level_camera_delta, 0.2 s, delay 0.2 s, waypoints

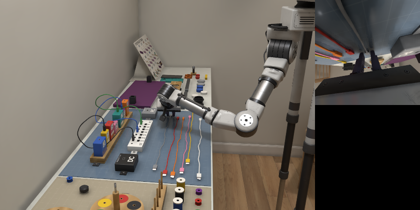R 56 601 1509, 11 71 69, -99 0 16, 19. Base. Camera 1381, -1 34 94, 100 2 0

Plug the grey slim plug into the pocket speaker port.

R500503500501500500482 B500501500
